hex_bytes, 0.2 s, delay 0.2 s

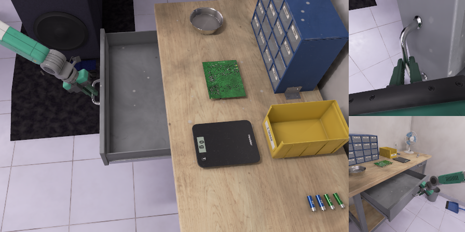R -316 1126 784, 51 86 -3, 86 -51 10, 12. Base. Camera 1901, 2 86 52, 100 -3 0

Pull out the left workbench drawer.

7FD7D27E5800800800FFF800800800
